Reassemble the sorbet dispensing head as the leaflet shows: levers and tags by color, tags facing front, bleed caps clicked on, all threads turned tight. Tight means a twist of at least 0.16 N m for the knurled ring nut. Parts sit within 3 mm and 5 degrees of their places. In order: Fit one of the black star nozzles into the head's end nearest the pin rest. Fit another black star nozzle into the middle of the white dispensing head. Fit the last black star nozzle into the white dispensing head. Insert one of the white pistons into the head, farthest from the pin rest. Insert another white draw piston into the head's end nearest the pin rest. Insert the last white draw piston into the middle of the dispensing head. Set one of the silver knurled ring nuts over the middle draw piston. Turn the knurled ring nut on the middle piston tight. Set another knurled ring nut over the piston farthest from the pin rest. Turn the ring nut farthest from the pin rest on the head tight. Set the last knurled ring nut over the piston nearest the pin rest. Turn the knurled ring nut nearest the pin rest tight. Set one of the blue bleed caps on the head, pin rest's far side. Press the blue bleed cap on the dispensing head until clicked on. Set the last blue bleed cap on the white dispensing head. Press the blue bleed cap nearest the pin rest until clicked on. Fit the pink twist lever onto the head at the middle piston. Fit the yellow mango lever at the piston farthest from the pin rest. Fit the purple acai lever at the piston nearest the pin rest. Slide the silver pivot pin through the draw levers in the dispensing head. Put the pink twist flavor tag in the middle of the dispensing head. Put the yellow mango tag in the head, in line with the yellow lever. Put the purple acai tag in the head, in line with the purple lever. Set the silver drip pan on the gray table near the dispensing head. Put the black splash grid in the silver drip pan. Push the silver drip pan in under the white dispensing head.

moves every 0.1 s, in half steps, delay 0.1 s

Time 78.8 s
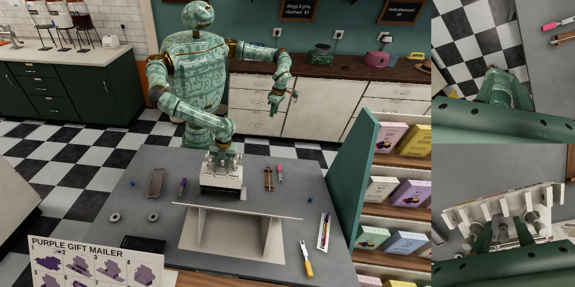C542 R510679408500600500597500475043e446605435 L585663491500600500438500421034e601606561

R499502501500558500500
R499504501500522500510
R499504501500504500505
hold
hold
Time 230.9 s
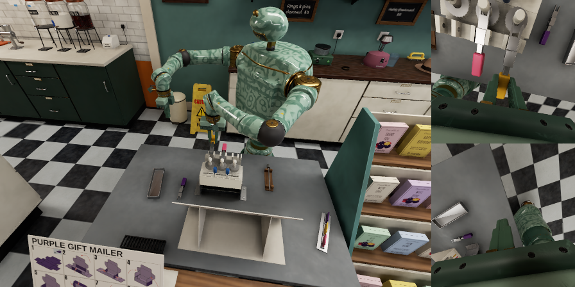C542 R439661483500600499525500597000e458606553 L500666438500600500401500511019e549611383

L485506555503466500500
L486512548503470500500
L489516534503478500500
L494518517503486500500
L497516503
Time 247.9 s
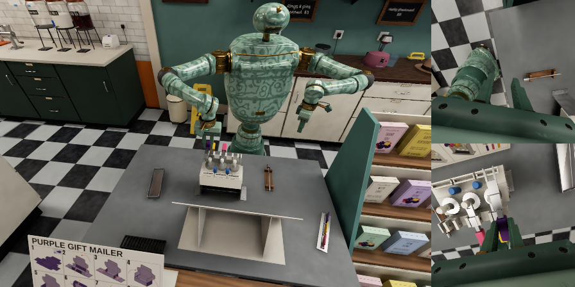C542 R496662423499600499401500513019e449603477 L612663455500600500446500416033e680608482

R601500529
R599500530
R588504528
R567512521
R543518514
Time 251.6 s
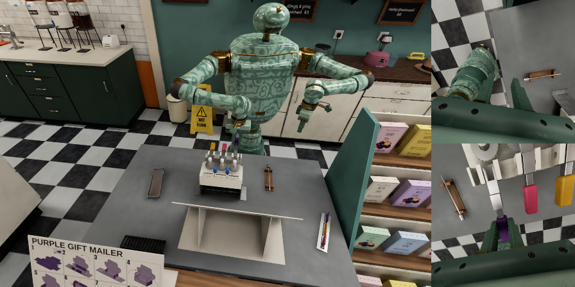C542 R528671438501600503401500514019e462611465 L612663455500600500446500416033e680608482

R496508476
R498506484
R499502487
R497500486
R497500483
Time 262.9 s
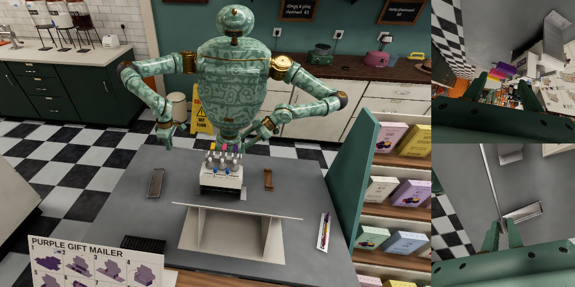C542 R448668428500600500485500401017e403597481 L536663432427568493510500401061e645623460

R501502501500500500500
hold
hold
R506508500
R511520497
R514524497500498497500
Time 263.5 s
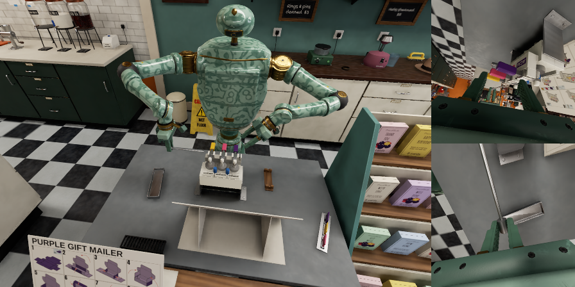C542 R449670428500600500485500401017e403598480 L537663432427568493510500401061e645623460

R516518498
R510508501
hold
hold
hold
R501500499
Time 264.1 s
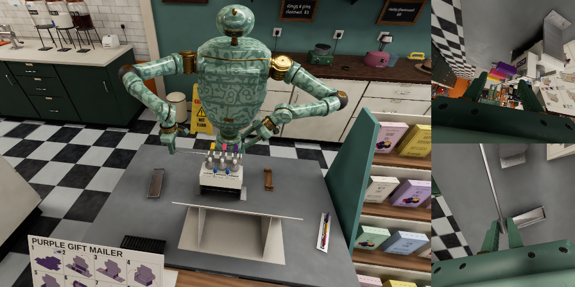C542 R451674427501600500486500401017e404601479 L537663432427568493510500401061e645623460

R506502497
R513500499
R518498498
R513498499
hold
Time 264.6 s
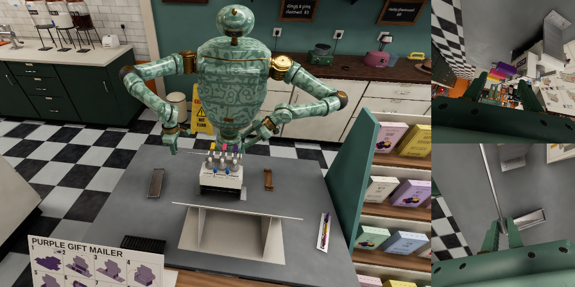C542 R454674427501600500486500401017e406601477 L537663432427568493510500401061e645623460

R500498500500502500500
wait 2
R506498500
R511498500
R518498498
R525498497
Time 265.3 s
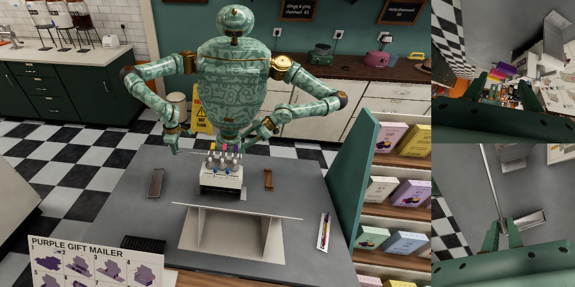C542 R455674427501600500486500401017e406601476 L536663432427568493510500401061e645623460

R532498496
R538498496
R542498494
R545498494
R547498495
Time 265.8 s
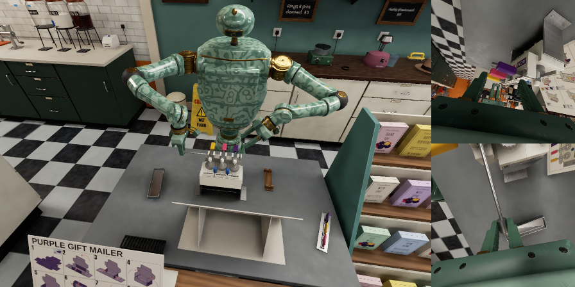C542 R464674425500600500486500401017e411601470 L537663432427568493510500401061e645623460

R547498495
R545498494
R545498494
R547498495
R547498495
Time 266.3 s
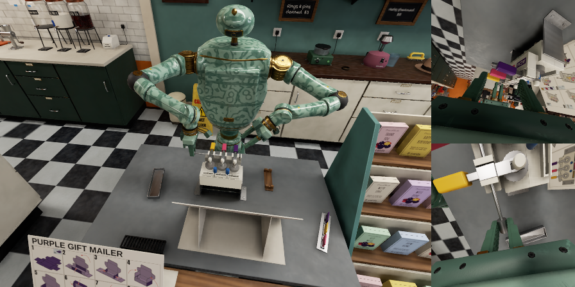C542 R476674424500600500486500401017e419602463 L537663432427568493510500401061e645623460

R545498494
R542500494
R535500496
R528498497
R520498500
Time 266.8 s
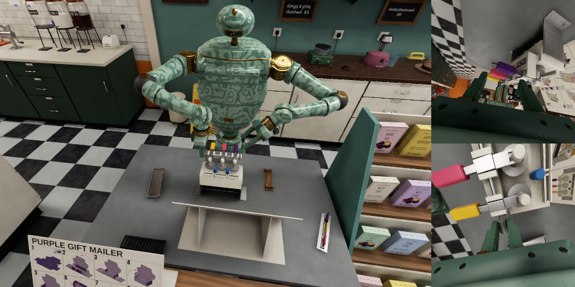C542 R488674422500600500486500401017e428603458 L537663432427568493510500401061e645623460

R511498500
R506498500
hold
hold
R503498500
R501500501500498500513 L501498501500500497500
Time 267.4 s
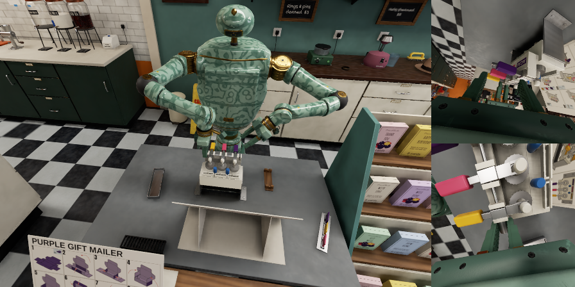C542 R490674422500600500485500401017e430603457 L536663432427568493510500401061e645623460

L507498499500500486500
R500498500 L514500497503500472500
R497488500 L525498497505500449500e461456445
R496474501 L534494497507500431500e442434425
R493458501 L540492494507500422500
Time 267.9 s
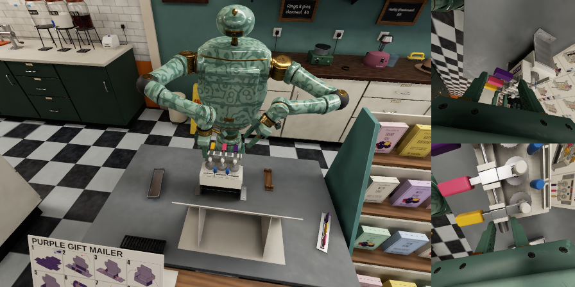C542 R491672422500600500486501401030e430603457 L541663432448585495510500401061e641618454

R489450500 L540490494507502425500
R466460497 L534490494505502441500
R443474498 L525490497504500456500
R439488496 L513494501501500476500
R449498498
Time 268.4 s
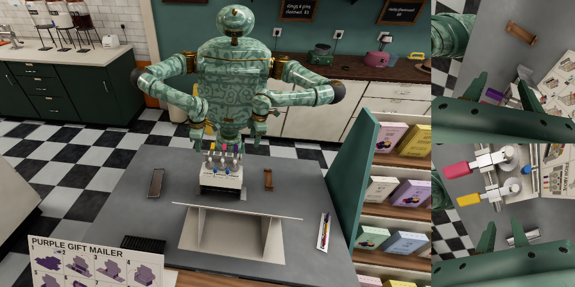C542 R482663421501600500486500401030e424596460 L549661430498600500510500401061e622601439

R473502499 L501500501501500499500
R493500501
hold
hold
hold
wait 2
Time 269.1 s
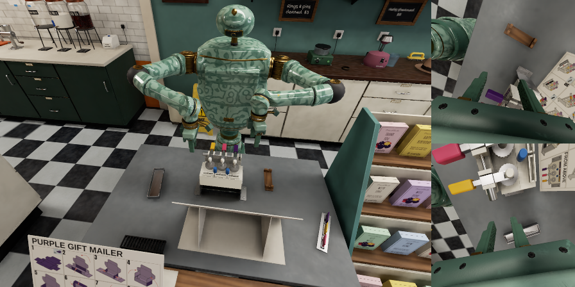C542 R477663421500600500486500401030e420596463 L549661430500600500510500401061e621600438

R500500500 L499500501
hold
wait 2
B501500496
B503501487
B506503473
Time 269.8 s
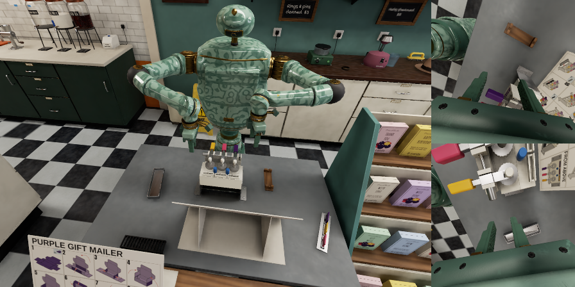C542 R476663421500600500485500401030e420596463 L548661430500600500509500400061e620600437

B509504458
B512505445
B514506437
B516507430
B516506427
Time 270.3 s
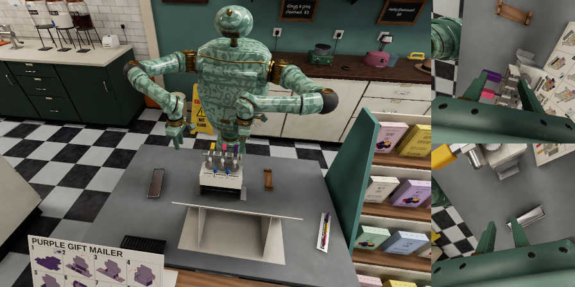C542 R458663426500600500467500405030e412596477 L531661422500600500491500400061e605600418

B516506426
B516506430
B514506436
B512505445
B510504457
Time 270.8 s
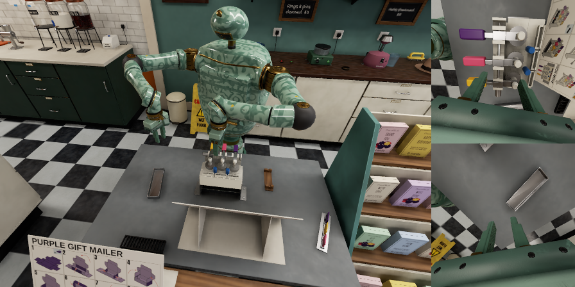C542 R435663439501600500444501417030e403596500 L504661416500600500466501406061e575600393

B507503471
B503502486
hold
hold
hold
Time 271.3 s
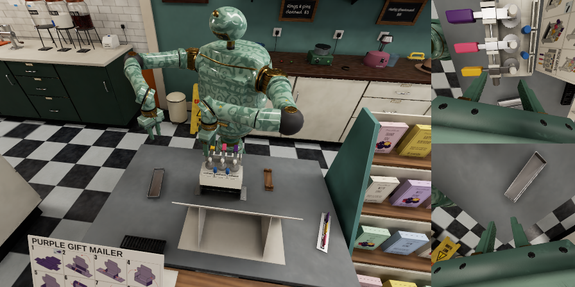C542 R430663443501600500438500421030e402596508 L497661415500600500459500409061e562600386

hold
hold
hold
L517500491500492500500
L537500480500484500497
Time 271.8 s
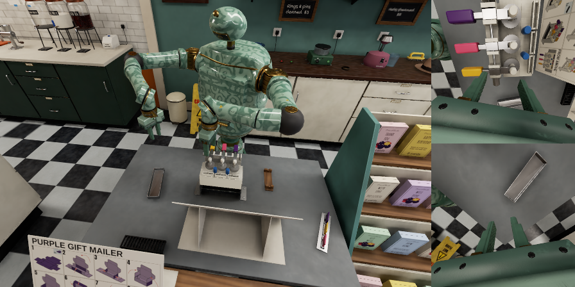C542 R430663443501600500439500421030e402596508 L497661415500600500459500409061e563600386

L561502464500472500500
L579502454500464500500
L587502449500460500500
L592504447499458499492
L592504447499456499500
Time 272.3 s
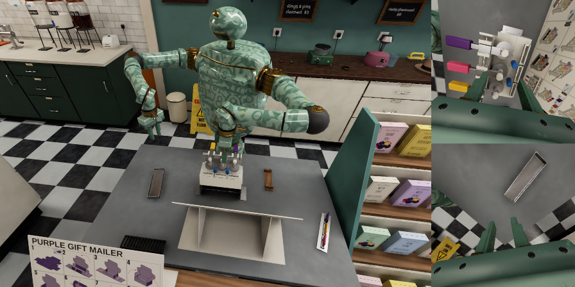C542 R430663443501600500439500421030e402596508 L516662404499600501488500401050e584600387

L592504447500458500493
L590508446500458500500
L589514447500458497495
L589524447500458497500
L585532449499460499495
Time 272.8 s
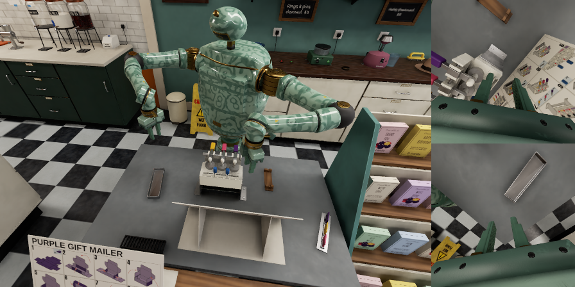C542 R430663443501600500439500421030e402596508 L540664390499600500528501404038e610602398

L585536449499460499500
L586538450499460499496
L586538450500460500500
L583538450500462500500
L585538449499462499500
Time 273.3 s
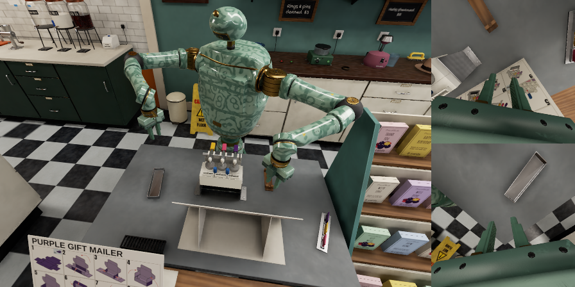C542 R430663443501600500439500421030e402596508 L564675376500600501561501421029e625604410

L585538449499460499500
L582536451499460499500
L577534456500464500500
L562526463500472500500
L544518473497480500500
